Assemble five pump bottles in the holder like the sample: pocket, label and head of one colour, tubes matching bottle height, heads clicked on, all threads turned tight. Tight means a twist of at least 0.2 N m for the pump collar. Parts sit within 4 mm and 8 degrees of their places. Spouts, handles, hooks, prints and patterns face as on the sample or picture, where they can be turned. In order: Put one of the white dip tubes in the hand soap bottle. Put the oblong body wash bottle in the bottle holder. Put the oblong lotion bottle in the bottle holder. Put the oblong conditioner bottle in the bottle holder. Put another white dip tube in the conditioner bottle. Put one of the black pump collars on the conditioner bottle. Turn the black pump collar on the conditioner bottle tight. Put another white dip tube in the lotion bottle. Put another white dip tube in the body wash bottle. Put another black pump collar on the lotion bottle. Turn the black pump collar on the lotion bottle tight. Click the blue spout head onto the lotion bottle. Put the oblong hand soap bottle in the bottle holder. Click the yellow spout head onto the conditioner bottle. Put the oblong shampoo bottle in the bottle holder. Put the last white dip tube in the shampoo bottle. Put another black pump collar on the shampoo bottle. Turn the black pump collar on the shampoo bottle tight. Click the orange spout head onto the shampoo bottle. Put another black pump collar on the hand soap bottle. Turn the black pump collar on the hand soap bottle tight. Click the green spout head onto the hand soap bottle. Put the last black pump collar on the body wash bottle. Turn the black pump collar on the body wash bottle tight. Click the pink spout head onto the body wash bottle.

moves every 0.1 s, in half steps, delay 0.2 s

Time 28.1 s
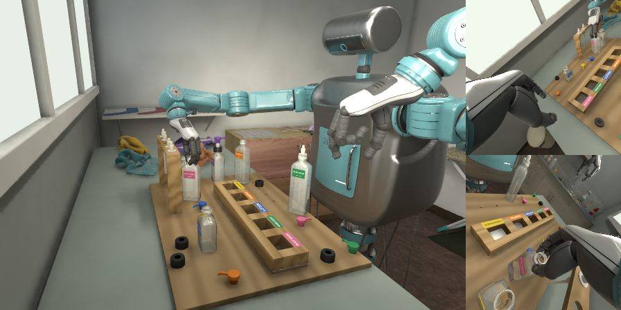C516 R467574482500600500556500417021t515527624i524564626m506562625e505535543 L554535374499598521600500503025t515481624i515426625m507456574e641523353

Rt501512497i499494498
R500498500t501513496i499494498m500494497
R500486500
R504470495i499493498e499480502
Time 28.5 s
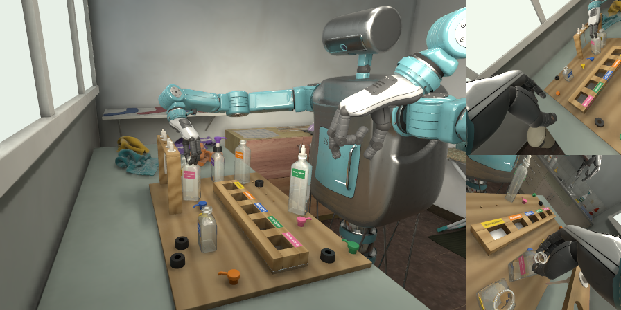C516 R467574482500600500556500417019t516529624i524564625m506562625e505535543 L554535374499598521600500503025t515481624i515426625m507456574e641523353

R522458474499510502500m500494498
R541454449499520502500
R556456430500526500500
R561458422499530497500t501513496
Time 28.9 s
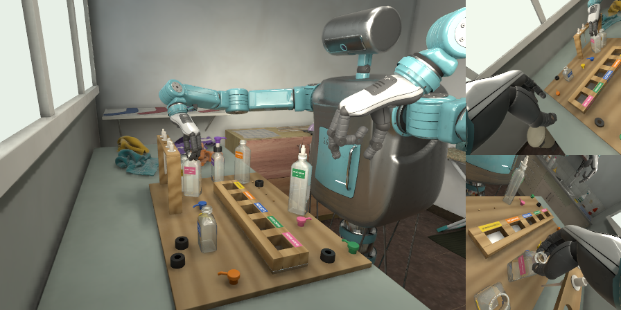C516 R469569480500600500554500416018t516529624i524564625m506561624e505532544 L554535374499598521600500503025t515481624i515426625m507456574e641523353

R564460419498530499500t501515496i499492498m499493497e498484493
R564462419498530499500t501517495i498491497m499492496e498476487
R564464419500532500500t501518494i498490497m499491496
R564466419499532497500t501519494i498489497m500490496
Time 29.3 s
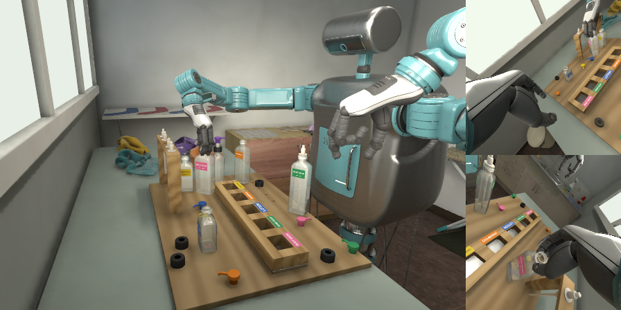C516 R481560465499600500536500407018t516530624i524564625m507561625e505530544 L554535374499598521600500503025t515481624i515426625m507456574e641523353

R567474415498532499500
R567484415498532499500
R567494415498532499500
R568504414500532500500e509474437
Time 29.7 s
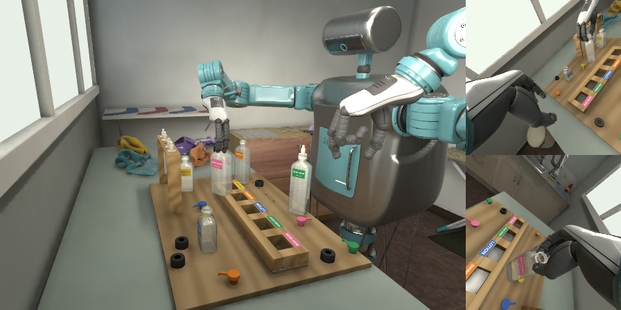C516 R495553447499600500514500401018t515530624i524563625m506561625e505525537 L554535374499598521600500503025t515481624i515426625m507456574e641522353

R568514414500532500500
R567520415498532499500
R565522417498532499500
R565522417498532499500
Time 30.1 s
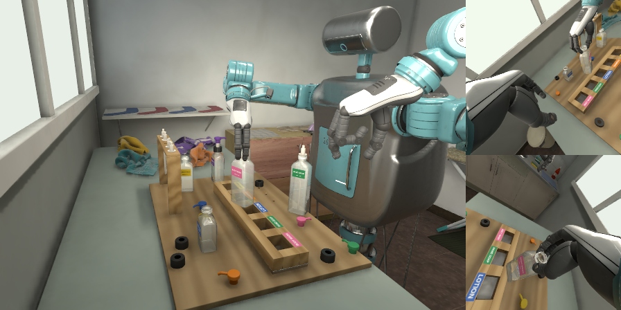C516 R509554429499600501491501400018t515530624i524563625m507561625e507520524 L554535374499598521600500503025t515481624i515426625m507456574e641522353

R564522419498530499500e540474416
R560522425500528500500e547464421
R544512446500520500500
R526506467498512499500
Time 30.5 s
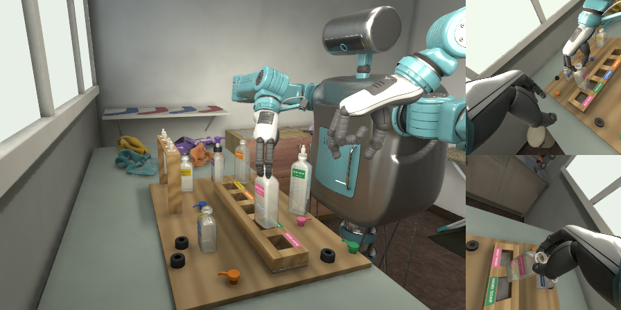C516 R523559412500600500469500405018t515530624i524563625m507561625e513517506 L554535374499598521600500503025t515481624i515426625m507456574e641522353

R510504484498506499500
R505506493
hold
hold
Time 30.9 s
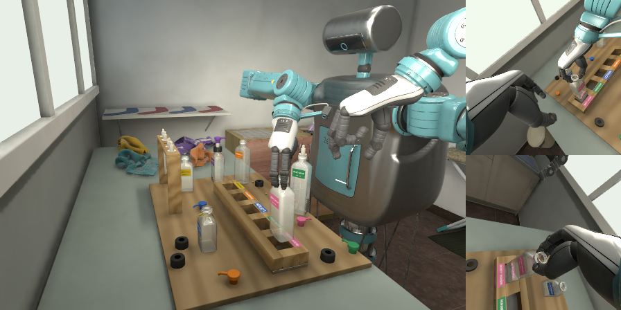C516 R529561403500600500459500409018t515530624i524563625m507561625e519514497 L554535374499598521600500503025t515481624i515426625m507456574e641522353

hold
hold
hold
R501504504498504506500
R502510507497504509500
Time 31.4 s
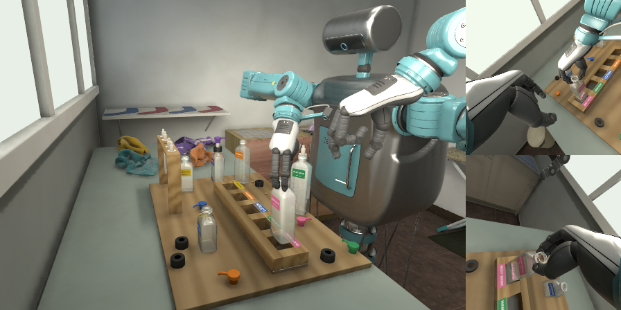C516 R529561403500600500459500409018t515530624i524563625m507561625e519514496 L554535374499598521600500503025t515481624i515426625m507456574e641522353

R502516505
R501518503499502502500
R500518500
R500514500
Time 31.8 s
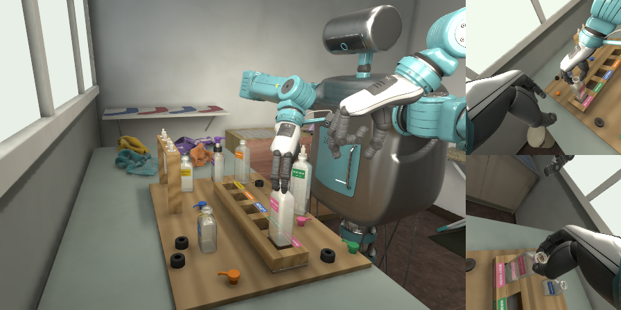C516 R529564404495600498457497410018t515530624i524563625m507561625e519514497 L554535374499598521600500503025t515481624i515426625m507456574e641522353

R500508500
hold
Rt503519494m499491496
R500500500
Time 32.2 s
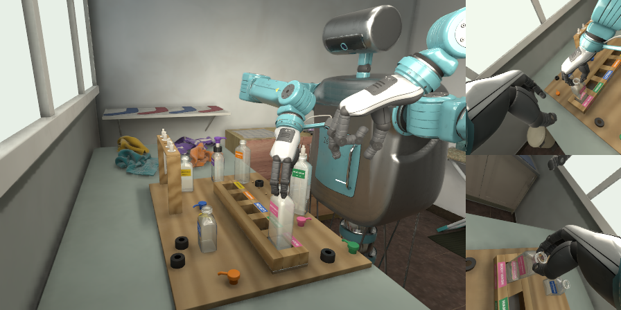C516 R529566404496600498457497410018t515530624i524563625m507561625e519516497 L554535374499598521600500503025t515481624i515426625m507456574e641522353

hold
R500504500
R500514500
R500520500
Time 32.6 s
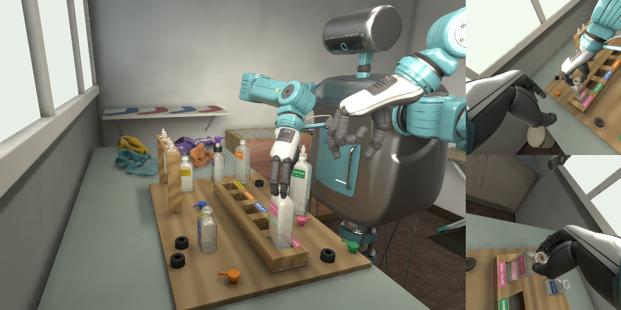C516 R529566404496600498457497410017t516530624i524563625m506561625e519516497 L554535374499598521600500503025t515481624i515426625m507456574e641522353

R500524500
R500522500e496526501
R500518500e496528501
R500510500e497518501
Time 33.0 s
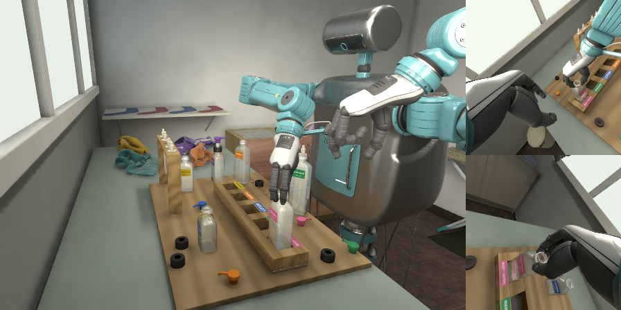C516 R529570404495600498457497410017t516530624i524563625m506561625e519518497 L554535374499598521600500503025t515481624i515426625m507456574e641522353

hold
hold
R500502500
hold
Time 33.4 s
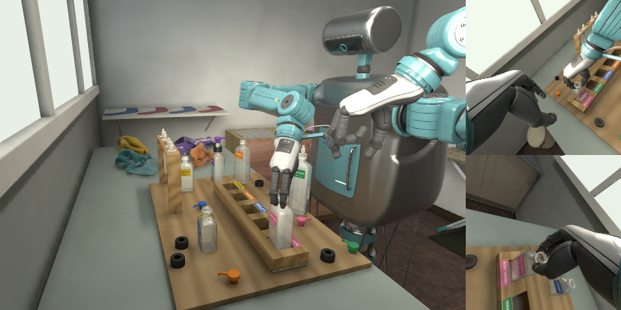C516 R530572404495600498457497410017t516530624i524563625m506561625e518522497 L554535374499598521600500503025t515481624i515426625m507456574e641523353

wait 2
Rt500510497i499495498m500496498
Rt501500500i500499500m500499500
Rt500499500i500501500m500501500
Rt500498500i500502500m500502500
Rt500498500i500502500m500502500
Rt500498500i500503500m500503500
Rt500492500i500509500m500510500
Rt499494500i500507500
hold
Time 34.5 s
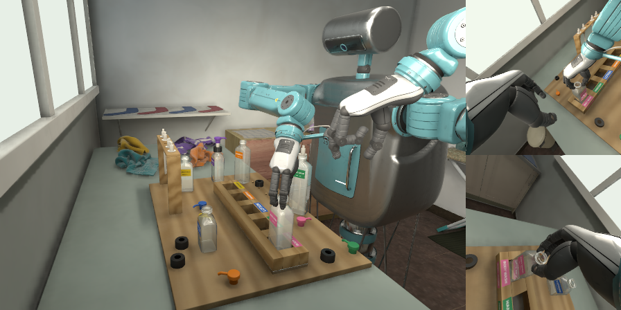C516 R530572404495600498457497410024t516526624i524566625m506564625e518522497 L554535374499598521600500503025t515481624i515426625m507456574e641523353

hold
hold
R500498500
R500492500
R500480500
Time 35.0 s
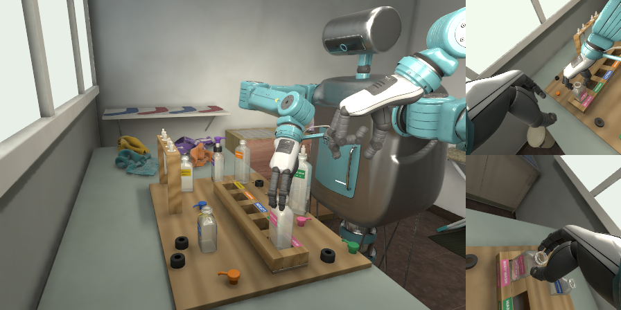C516 R530572404495600498457497410038t515520624i524573625m506573625e518522497 L554535374499598521600500503025t515481624i515426625m507456574e641523353

R482474502
R451476508
R421490513501500498500
R403504517501500496500
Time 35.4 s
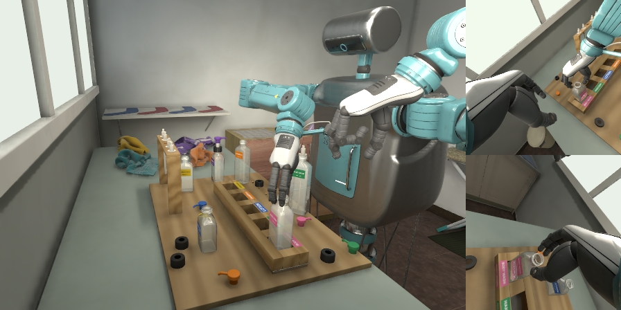C516 R528569404495600498457497410038t515520624i524573625m506573625e518521497 L554535374499598521600500503025t515481624i515426625m507456574e641523353

R397514517501500496500
R394516518e487514525
R396516519501500498500e491512514
R400516518501500498500
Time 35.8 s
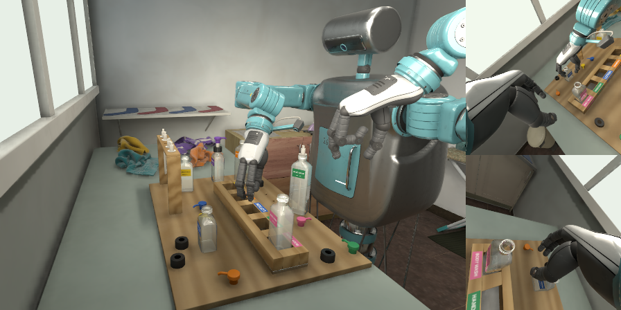C516 R510569407498600499457498410038t515520624i524573625m506573625e514523503 L554535374499598521600500503025t515481624i515426625m507456574e641523353

R419514514501500498500
R444510510
R469504504500500500500
R487502502
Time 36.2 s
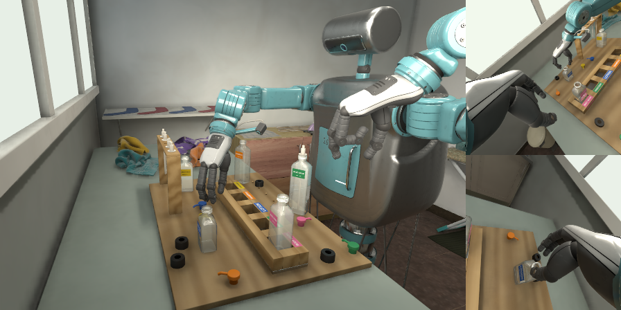C516 R490572411499600500457500410038t515520624i524573625m506573625e513526505 L554535374499598521600500503025t515481624i515426625m507456574e641523353

hold
hold
R502512501
R502526501
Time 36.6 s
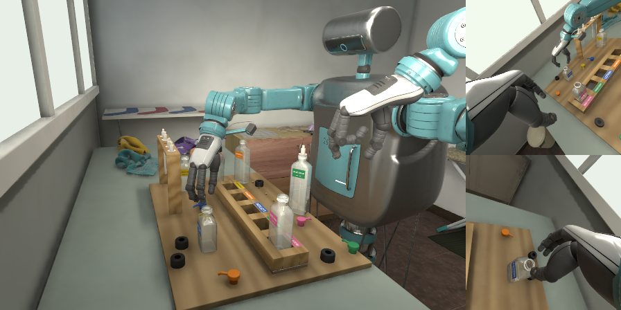C516 R486573412500600500457500410038t515520624i524573625m506573625e513527504 L554535374499598521600500503025t515481624i515426625m507456574e641523353

R500542500
R500546500
R500542500
R500528500
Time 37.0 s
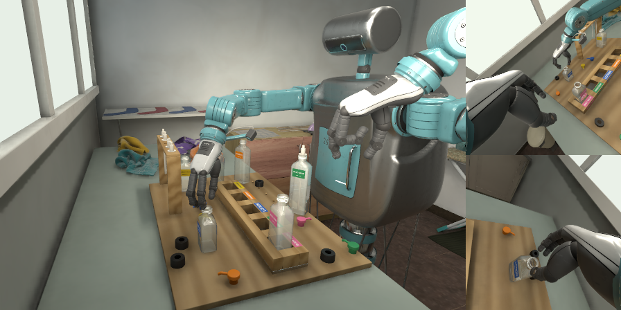C516 R486577412500600500457500410038t515520624i524573625m506573625e513530504 L554535374499598521600500503025t515481624i515426625m507456574e641523353

R500514500
R500504500
hold
hold
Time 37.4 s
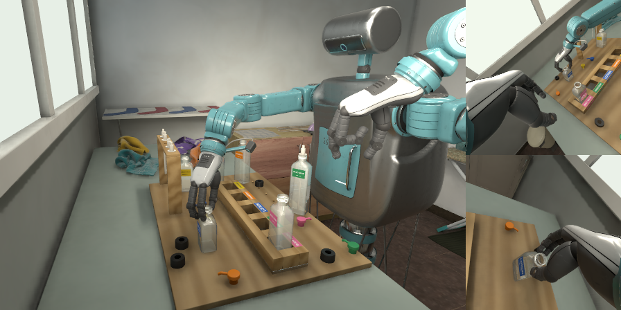C516 R486584412500600500457500410038t515520624i524573625m506573625e514533504 L554535374499598521600500503025t515481624i515426625m507456574e641523353

Rt500504500i500495500m500496500
hold
Rt500504500i500495500m500496500
Rt500503500i500494500m500496500
Rt500503500i500495500m500496500
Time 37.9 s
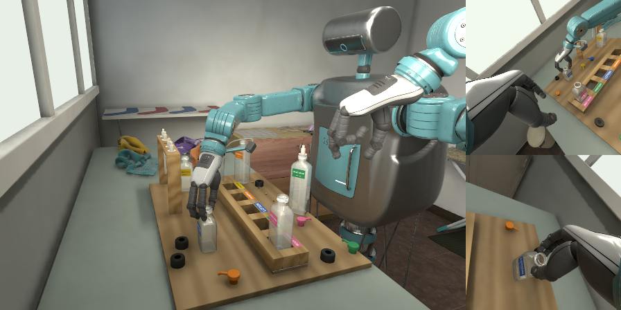C516 R486584412500600500457500410031t515523624i524569625m506570625e514533504 L554535374499598521600500503025t515481624i515426625m507456574e641523353

Ri500494500m500496501
Rt500503501i500494500m500496501
Rt500503500i500494500m500495500
Rt500499500i500500499m500494499
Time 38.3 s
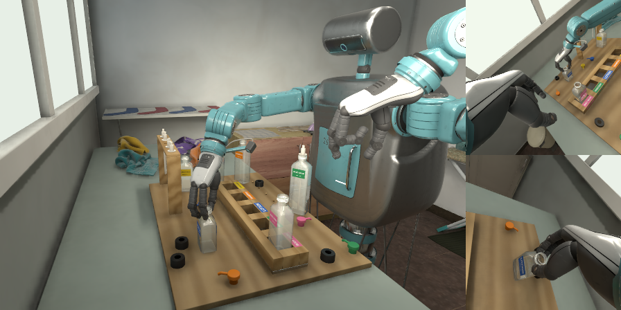C516 R486584412500600500457500410024t515526624i524563626m506565625e514533504 L554535374499598521600500503025t515481624i515426625m507456574e641523353

Rm500494499
Ri499501499m500495500
Rt500508499i499495500m500499500
Rt501516497i499492499m500497498
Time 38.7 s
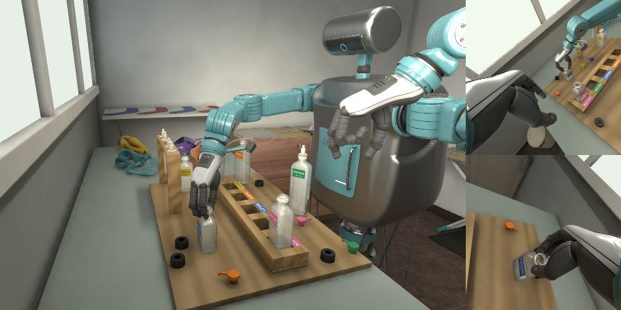C516 R486584412499600500457500410022t515524624i524562625m506559625e514533504 L554535374499598521600500503025t515481624i515426625m507456574e641523353

hold
R500494500t501515496i499492497m500495497
R500484500t501515496i498491497m500494497
R509470511e490476516
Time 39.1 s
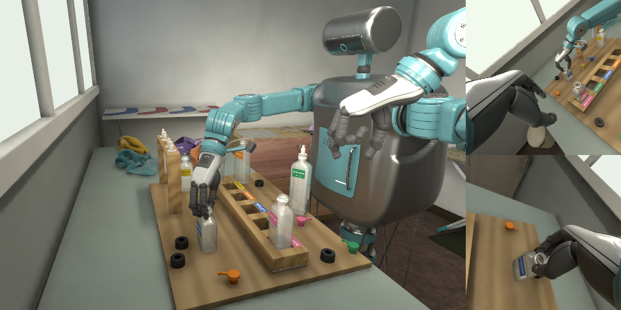C516 R486584412500600500457500410018t515527624i524561626m506560625e514533504 L554535374499598521600500503025t515481624i515426625m507456574e641523353

R526458530t502514496
R541456548
R552462563501498498500t502515496i498491497m499493497
R559464569t502517495i498490497m499492497
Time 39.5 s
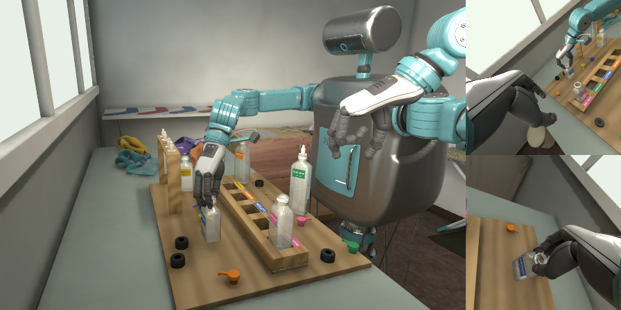C516 R489577416499600500457499410018t515528624i524561626m506560625e512529508 L554535374499598521600500503025t515481624i515426625m507456574e641522353

R562466572t503519494i498489496m499491496
R562468572t503520494i498488496e486474569
R562470572501498498500e491470569
R560482570t502520494e495482557
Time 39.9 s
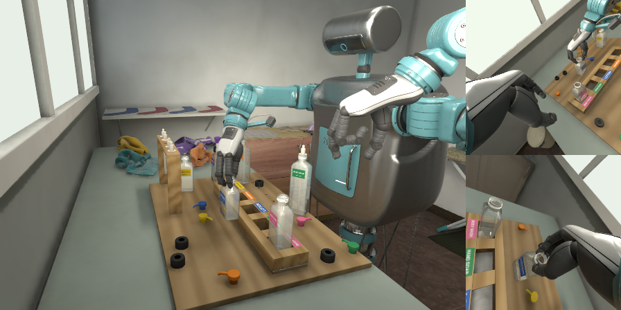C516 R501570430499600500458499409017t515528624i524561626m506560625e507525524 L554535374499598521600500503025t515481624i515426625m507456574e641522353

R556500564503498499500
R541516546
R521526524501498498500
R506524506t502517495i498490496m500493497
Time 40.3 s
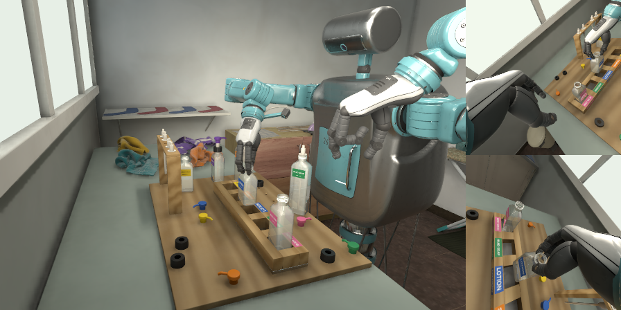C516 R513567444499600500459500409017t515528624i524561626m505559625e505521536 L554535374499598521600500503025t515481624i515426625m507456574e641523353

Rt502514496i498491497m501495498
hold
hold
R498506499500502500500
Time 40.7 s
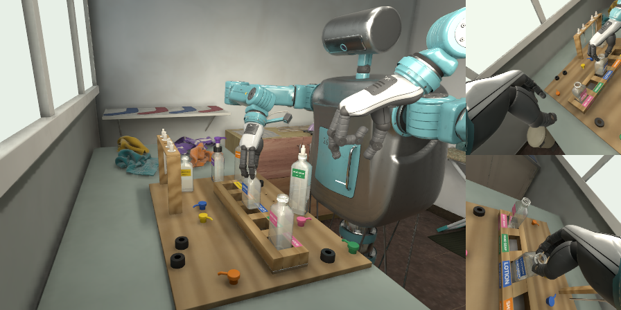C516 R515571446500600500459500409018t515528624i524561625m506560625e505524539 L554535374499598521600500503025t515481624i515426625m507456574e641523353

R498512499498504499500
R498518499
R498518499
R500516500
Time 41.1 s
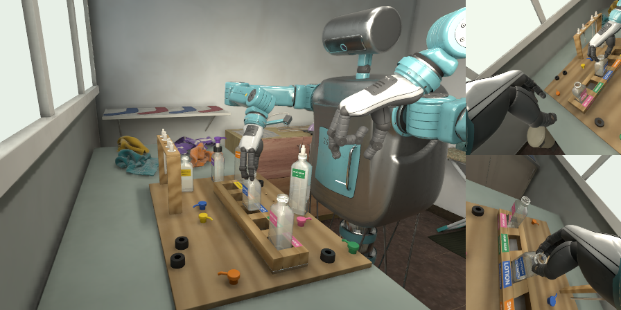C516 R515573445501600499458499409018t515528624i524561626m507560625e505524539 L554535374499598521600500503025t515481624i515426625m507456574e641523353

R500514500
hold
hold
hold
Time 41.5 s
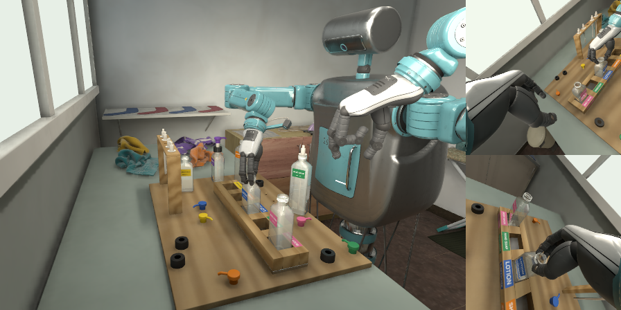C516 R514576445501600499458499409018t515528624i524561626m507560625e505527539 L554535374499598521600500503025t515481624i515426625m507456574e641523353

R500508500
R500518500
R500524500
R500522500
R500520500
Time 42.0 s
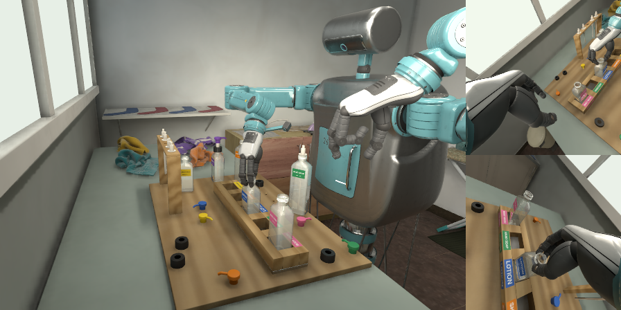C516 R514578445501600499458500409018t515528624i524561626m507560625e505528539 L554535374499598521600500503025t515481624i515426625m507456574e641523353

R500516500
hold
hold
Rt501512497i499492498m499496498
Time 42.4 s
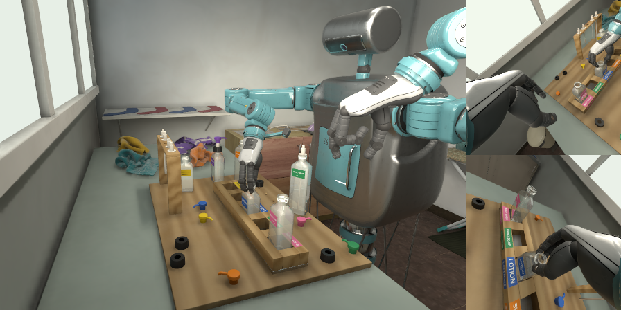C516 R514582445501600499458499409018t515527624i524561626m507560625e505531539 L554535374499598521600500503025t515481624i515426625m507456574e641523353

Rt500504499i500497499m500498499
Rt500499500i500501500m500501500
Rt500499500i499502500
Rt500498500i499502500m500502500
Rt500498500i500503500m500503500
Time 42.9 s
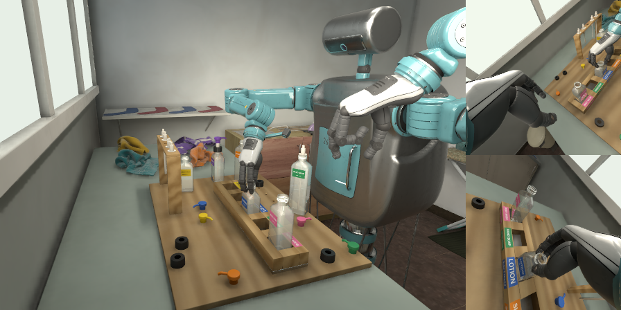C516 R514582445501600499458499409021t515526624i524562626m507561625e505531539 L554535374499598521600500503025t515481624i515426625m507456574e641523353

Rt500495500i500507500m500508500
Rt500492500i500511500m500512500
Rt500495500i500509500
Rt500499500i500505500m500505500
hold
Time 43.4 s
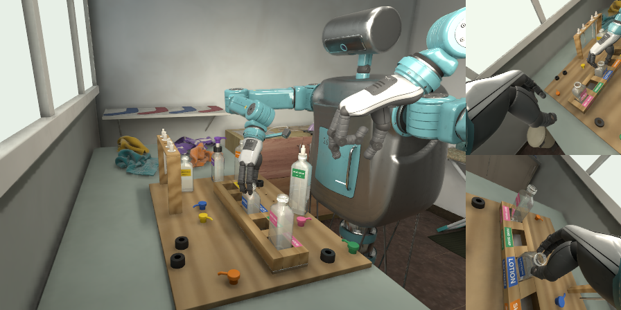C516 R514582445501600499458499409032t515521624i524569626m507568625e505531539 L554535374499598521600500503025t515481624i515426625m507456574e641523353

hold
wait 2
R500496500
R500486500
R496474505e500478506
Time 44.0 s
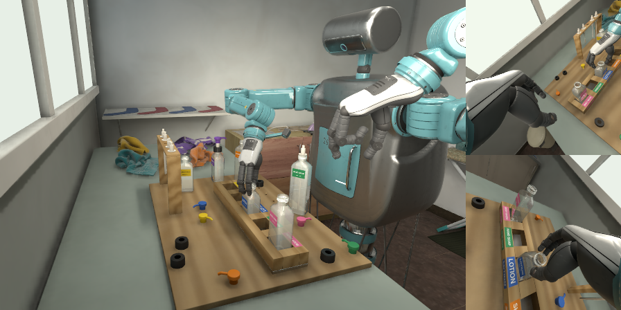C516 R514582445501600499458499409039t515520624i524574626m507573625e505531539 L554535374499598521600500503025t515481624i515426625m507456574e641523353

R479466523500492500500
R459466545500482500500
R438474563500474500500
R428484572500472500500
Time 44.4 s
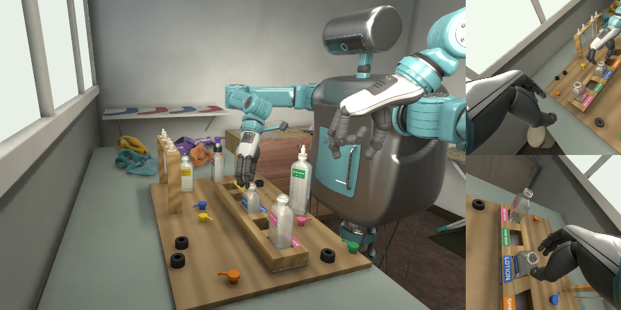C516 R512577448500600499461500408039t515520624i524574626m507573625e505527542 L554535374499598521600500503025t515481624i515426625m507456574e641522353

R425488576500470500500
R425490576500468500500
R424490577502468501500
R424490577502468501500
